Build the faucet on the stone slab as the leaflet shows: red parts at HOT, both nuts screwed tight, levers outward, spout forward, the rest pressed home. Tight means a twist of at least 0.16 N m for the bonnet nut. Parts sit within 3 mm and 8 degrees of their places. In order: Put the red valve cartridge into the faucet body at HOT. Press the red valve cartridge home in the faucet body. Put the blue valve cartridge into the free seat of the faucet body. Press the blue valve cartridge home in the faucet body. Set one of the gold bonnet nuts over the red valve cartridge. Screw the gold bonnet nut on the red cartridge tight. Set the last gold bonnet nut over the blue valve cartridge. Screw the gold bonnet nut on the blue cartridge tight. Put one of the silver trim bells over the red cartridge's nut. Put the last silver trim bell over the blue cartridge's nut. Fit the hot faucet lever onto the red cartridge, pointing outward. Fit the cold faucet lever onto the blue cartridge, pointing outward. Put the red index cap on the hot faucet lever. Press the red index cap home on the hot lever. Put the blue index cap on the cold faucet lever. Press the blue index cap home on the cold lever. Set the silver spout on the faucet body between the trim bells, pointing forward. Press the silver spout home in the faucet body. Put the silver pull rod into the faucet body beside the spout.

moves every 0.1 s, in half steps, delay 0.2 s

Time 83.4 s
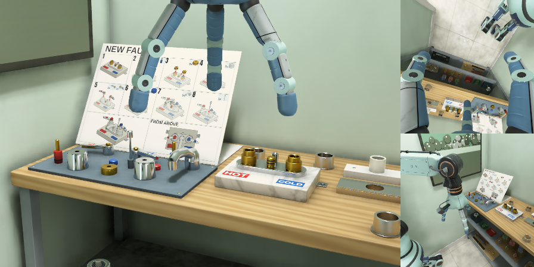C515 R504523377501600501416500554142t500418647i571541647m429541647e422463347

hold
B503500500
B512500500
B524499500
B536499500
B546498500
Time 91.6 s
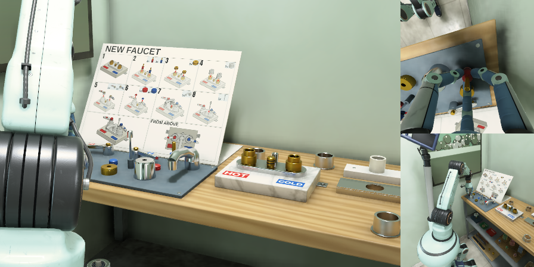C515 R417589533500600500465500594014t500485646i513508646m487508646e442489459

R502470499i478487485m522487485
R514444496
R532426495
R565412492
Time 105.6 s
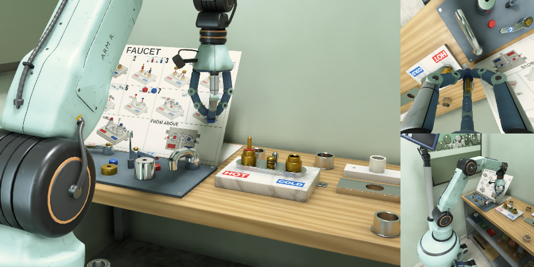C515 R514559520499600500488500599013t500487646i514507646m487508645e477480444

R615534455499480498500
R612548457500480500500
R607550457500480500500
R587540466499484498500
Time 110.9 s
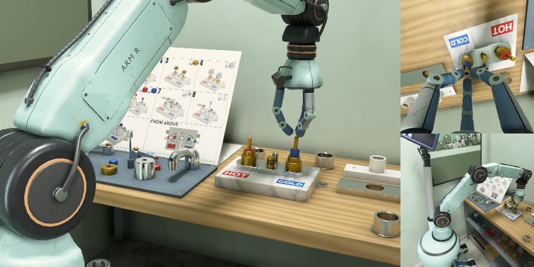C515 R553566505500600500465500594008t500488647i510506647m489506647e494489443

Rt500505500i496498499m505497499
Rt500505497i492496495m507496496
R500502500t500510495i486492491m513492492
R500508500t500505497i493496496m507496496
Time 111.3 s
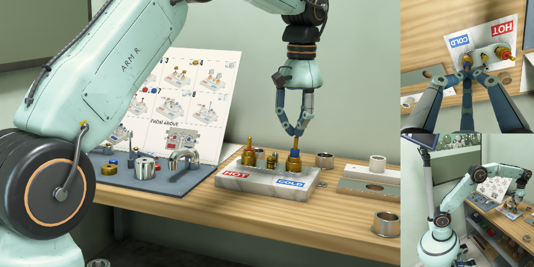C515 R553566505500600500465500594000t500492647i506504648m493504648e494489443

R500514500
R500516500m506497497
R500520500
R500524500t500509496i488493493m511494494
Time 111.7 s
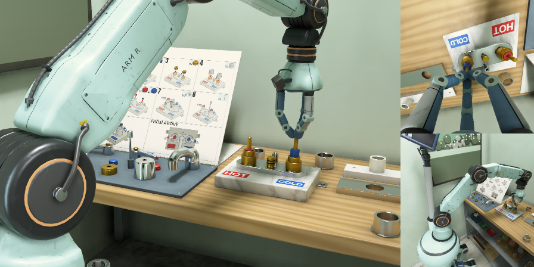C515 R553568505500600500465500594000t500493647i506503648m494503647e494489443

R500530500t500507497i490494495m509495496
R497534499
R497538499
R501534502
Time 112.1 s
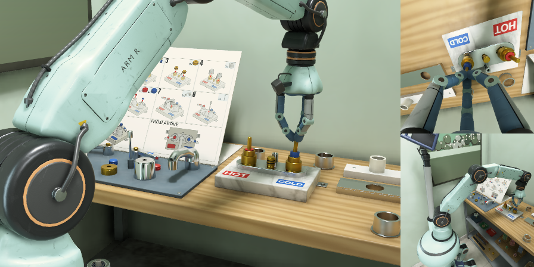C515 R553570505501600500465500594000t500492647i506503648m494503646e494490444

R502530499i489495494m508496496
hold
hold
hold
R502516499t500504497i492496495m505497497
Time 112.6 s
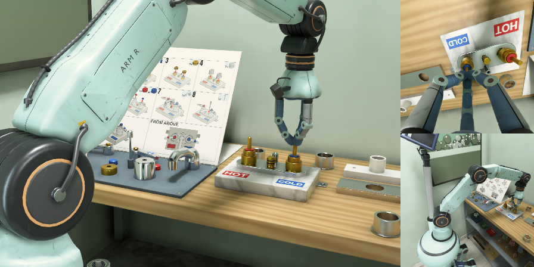C515 R553571505501600501465500594000t500493647i506503648m495503646e494490444

R500500500t500493499i503503498m495503500
R500472500t500481500i516510499m483510501
R496444500t500478501i520512500m480512501
R478448502500498500500i518510501
R454474504500496500500t500492500i510506500
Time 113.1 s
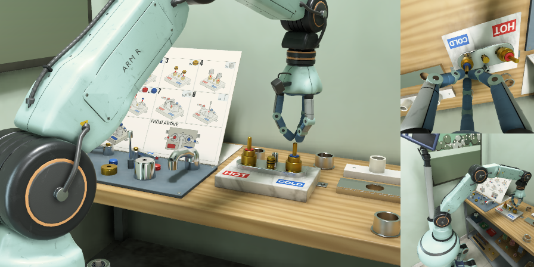C515 R553565505500600500465500594024t500478647i516509646m483510646e494489443

R421492508500494500500
R394498510500492500500
R381498511500492500500
R379500512499492503500
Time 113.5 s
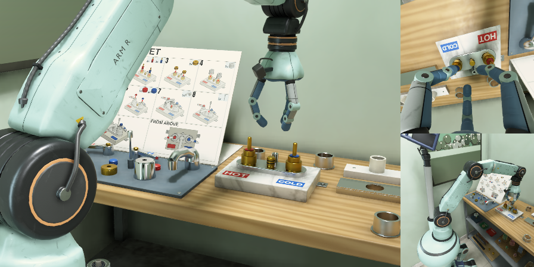C515 R537562507501600500461500592044t500470647i526515647m474515647e484481440

R379500512499490503500
R379500512500490500500
R379500512500490500500
R379500512499490503500
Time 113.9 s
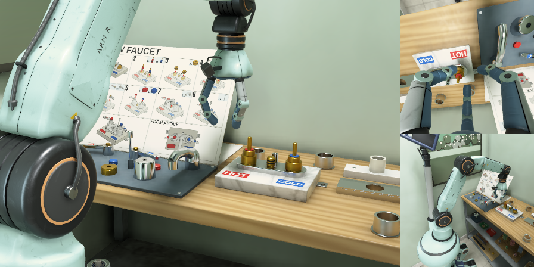C515 R511562510501600500454500589044t500470647i526515647m474515647e473474435

R379500512499492503500
R379500512501492502500
R375500514501490502500
R377500513499490503500
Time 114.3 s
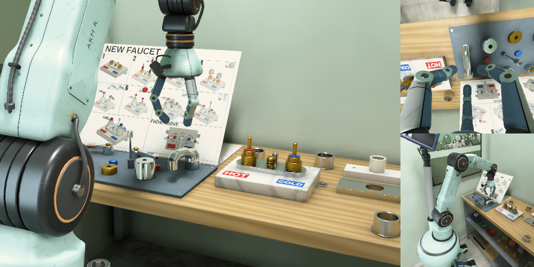C515 R484562513501600500449500586045t500470647i526515647m474515647e465471432

R382500513498492501500
R388506511500492500500
R410526509501492502500
R439550506
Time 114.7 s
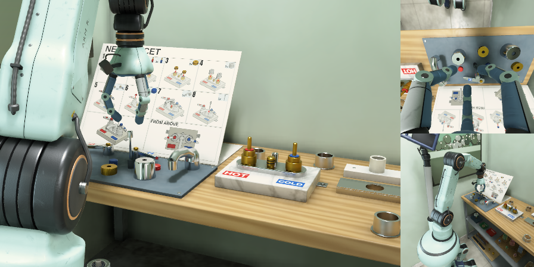C515 R459562515501600500443501582045t500470647i526515647m474515647e459471433

R472574503499498503500
R491584501
R500574500
R500558500
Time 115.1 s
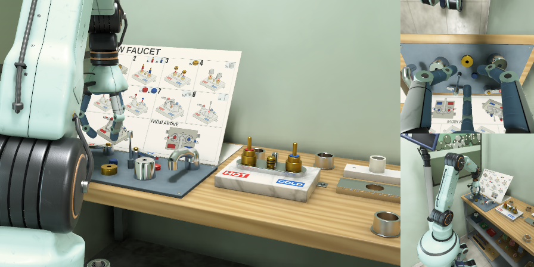C515 R450576516500600499441500581045t500470647i526515647m474515647e456474440

R500532500
hold
hold
hold
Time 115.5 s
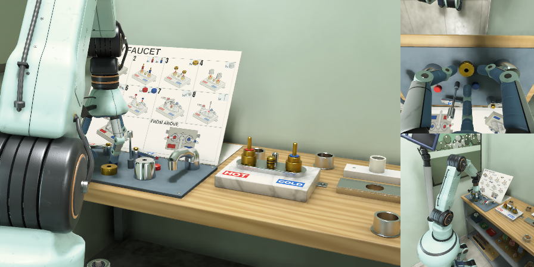C515 R450585516500600500441500581045t500470647i526515647m474515647e456476443

R500500500
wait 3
R503504501502500499500
R503518501
R502530499
R500532500
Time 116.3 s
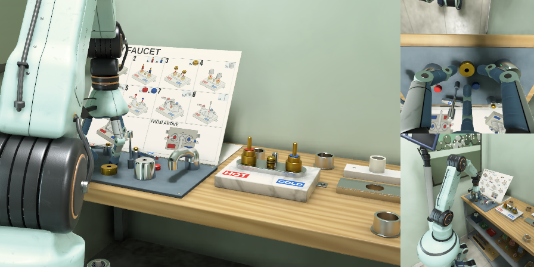C515 R450586516500600500441500581045t500470647i526515647m474515647e457476443

R500524500
R500514500
R500508500
R500506500
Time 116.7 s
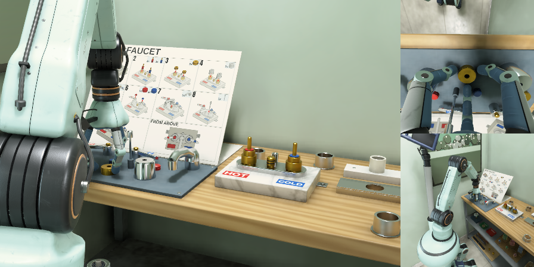C515 R450591516500600500441500581045t500470647i526515647m474515647e457478446

R500504500
R500504500
R500504500
hold
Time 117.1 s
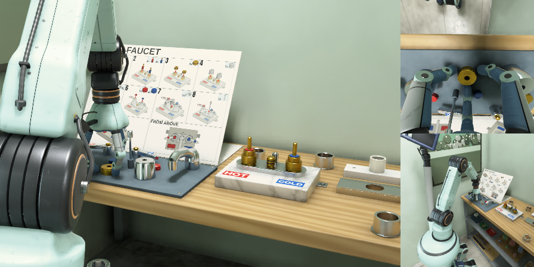C515 R450592516500600500441500581045t500470647i526515647m474515647e456478446

hold
Rt500505500i496498500m504497500
hold
Rt500505500i496498500m504497500
Rt500505500i496498500m505497500
Rt500505500i496498500
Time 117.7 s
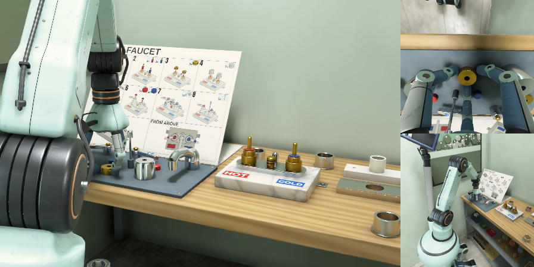C515 R450593516500600501441500581037t500474647i524514646m477513647e456478446

Rt500505500i496497500m505498500
Rt500504498i495497498m505497498
Rt500512494i485491492m515491492
Rt500519490i476486486m524486485
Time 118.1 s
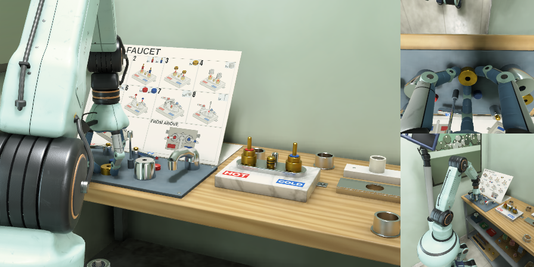C515 R450592516500600501441500581032t500477647i521513647m479512647e456478446

Rt500521489i474485484m526485483
R500494500m525485485
R500480500
R500458500t500520490
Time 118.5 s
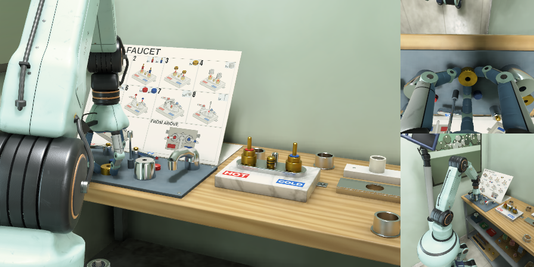C515 R450593516500600500441500581028t500479646i520512646m481511646e456478446

R500432500
R500418500
R503414501500498500500
R519418500498488501500
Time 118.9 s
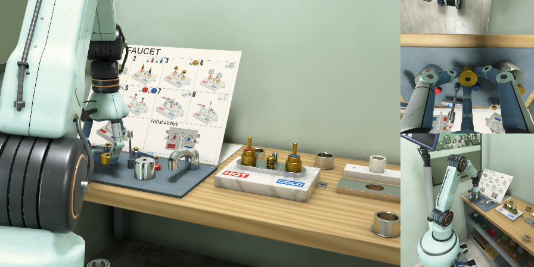C515 R450582516500600501441500581028t500479646i520512646m481511646e457474440

R545420501498474501500
R573442501500456500500
R600468500500438500500
R617490500499430498500
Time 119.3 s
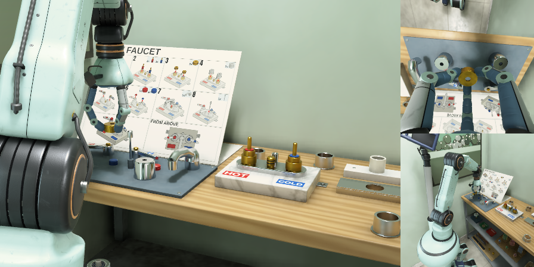C515 R457564516500600500430499572028t500479646i520512646m481511646e459471434

R619498501499426498500
R619502501500424500500
R622506502500426500500
R622510502499424498500
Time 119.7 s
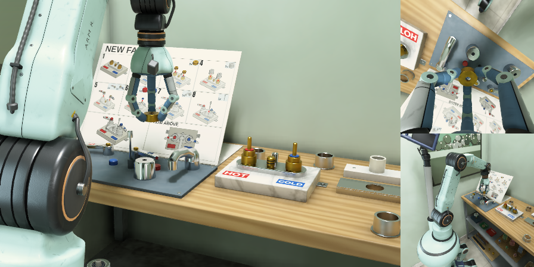C515 R482562516500600500404500527028t500479646i520512646m481511646e466473435

R622516502499424498500
R622520502502424499500
R619522501502426499500
R605520500499434498500
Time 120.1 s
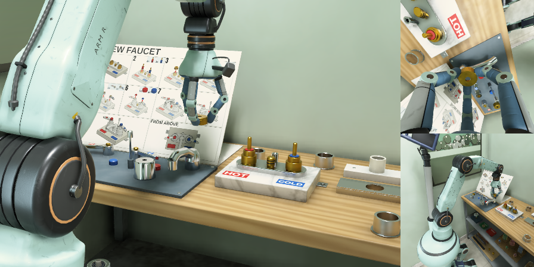C515 R508564516499600500404499472028t500479646i520512646m481511646e475478441

R577514500499452498500
R549508501502468499500
R523504500
R505502501502496499500
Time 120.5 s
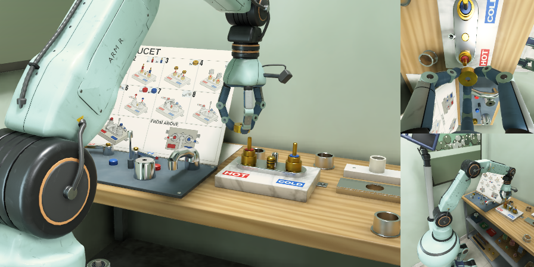C515 R528568516500600500424499434028t500479646i520512646m481511646e483484445

hold
R498500501499500498500
R499498498
hold
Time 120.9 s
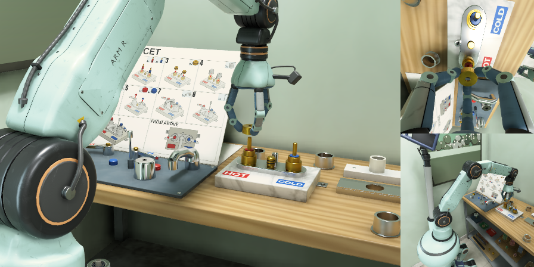C515 R530568516500600501427500432028t500479646i520512646m481511646e484485445

R500500500
hold
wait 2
R499506498
R499514498
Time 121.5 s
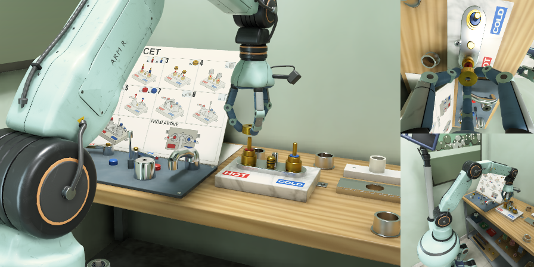C515 R530568516501600500427500432028t500479646i520512646m481511646e483485445

R500524500499500503500
R500532500
R500536500500500500500
R500534500
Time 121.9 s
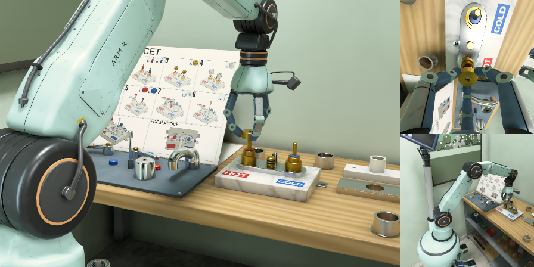C515 R530573516499600500427499432028t500479646i520512646m481511646e484486446

R500526500
R500518500
R500508500
hold
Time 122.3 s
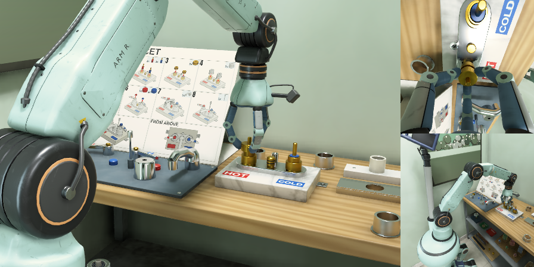C515 R530579516500600500427500432028t500479646i520512646m481511646e485487447

hold
hold
R500502500500526500500
R500502500500558500500
R500502500500584500500
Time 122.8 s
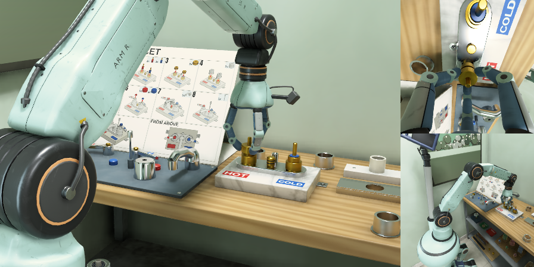C515 R530579516500600500422500437028t500479646i520512646m481511646e485487447

R500502500500602500500
R498502501499608498500t500519491i473486484
R498502501499608498500
R498502501500610500500
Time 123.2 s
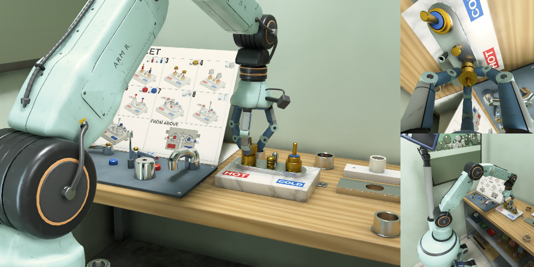C515 R530579516500600500400500503028t500479646i521511646m481511646e485487447

R498502501500610500500
R498502501500610500500
R499502503500610500500
R499502503500612500500
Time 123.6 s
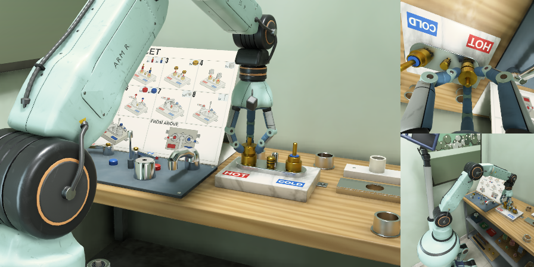C515 R530579516500600500433500574028t500478646i520511646m481511646e485487447

R499502503500610500500
R499502503500612500500
R499502503500612500500i474488485m523486486
R499502503500610500500
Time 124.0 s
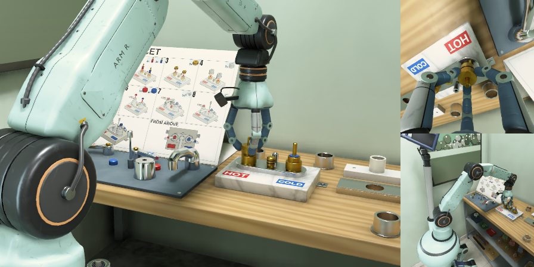C515 R530579515500600500510500600028t500478646i520511646m481510646e485487447

R499502503499610498500
R499502503499610498500
R499502503502612499500
R501502502502612499500
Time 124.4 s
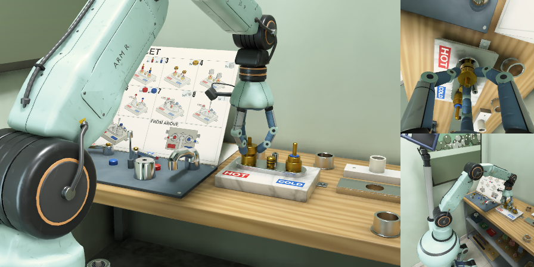C515 R530579515500600499579500561028t500478646i519512645m480510646e485487447

R501502502500610500500t500520490i476486485m525486485
R502502503499610498500
R501502502499612498500
R501502502500610500500
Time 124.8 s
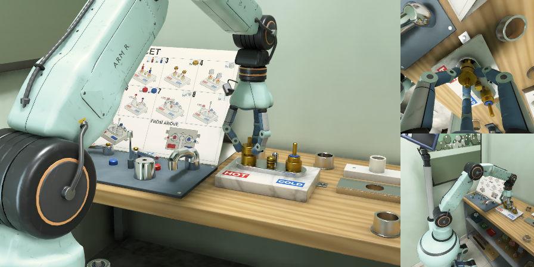C515 R530579516500600500599500483028t500478646i519512645m480510646e485487447

R501502502500610500500
R501502502499610498500
R501502502499612498500
R501502502499610498500
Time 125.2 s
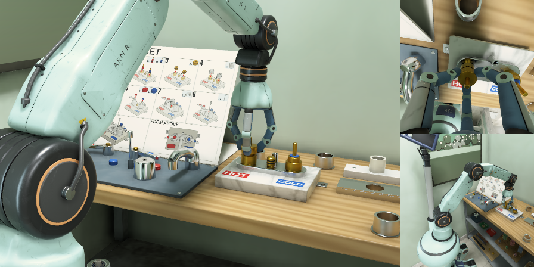C515 R530579516499600500555500416028t500478646i519512645m480510646e485487447

R501502502499608498500
R501502502499592498500
R500502500499570498500
R500502500500540500500
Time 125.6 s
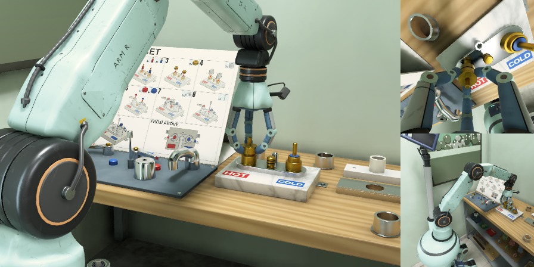C515 R530579516500600500482500402028t500479646i519512645m480511646e485487447

R500502500500514500500
hold
R501502502500500500500
Rt500515494i481489490m520489490
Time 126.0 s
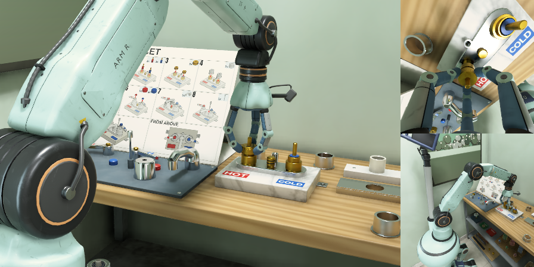C515 R530579516500600500465500406028t500479646i519512645m480511646e485487447

R500502500500496500500t500505498i493496497m507496497
R500502500500492500500t500499500i501500500m499500500
R500502500500490500500t500497500i502501500m497501500
R500502500500486500500t500496500i504502500m496502500
R501502502500464500500i503501500
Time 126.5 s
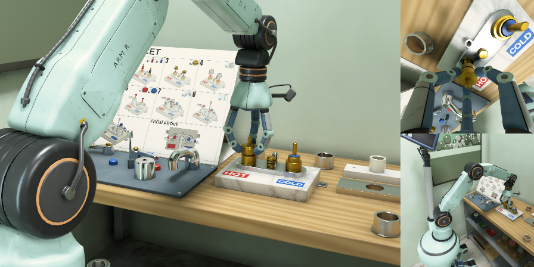C515 R530579516500600500469500405032t500477646i521513646m478511646e485487447

R501500502500438500500t500498500i502501500
R500500500500414500500t500497500m499501500
R499500498500394500500i501500500m499501500
R500500500500382500500m499501500
